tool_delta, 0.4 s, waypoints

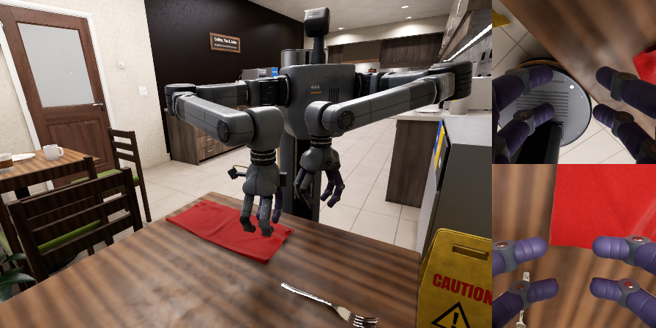R 33 355 542, 0 100 1, 37 -1 93, 39, tips 22 -32 158, 22 26 156, -22 24 156, -22 -25 156. L 212 361 689, 0 100 0, -98 0 -20, 42, tips 22 31 176, 22 -31 176, -22 -31 176, -22 31 176. Camera 1194, -1 32 95, 100 4 0

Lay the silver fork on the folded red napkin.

R418441488501500516487t500509498i500496500m500498500r500504500 L500466490500499500501t500500500i500500500m500500500r500500500
